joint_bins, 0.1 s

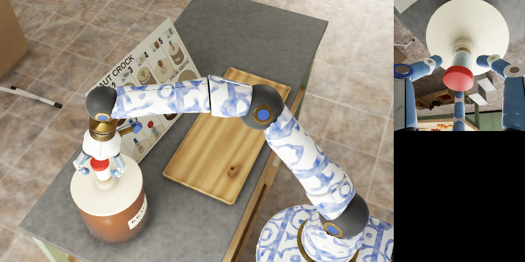R joints 13 42 49 63 -33 75 -88, 647 128 1135, 21 5 -98, -45 89 -5, 63, tips 0 -40 147, 34 20 146, -34 20 147. Torso joints 569. Base. Camera 154 560 2068, 27 -54 -80, -90 -43 -2

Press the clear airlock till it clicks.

125 128 128 119 129 136 126 114 128 128 128 128 128 128 128 128 128 128 128 128 128
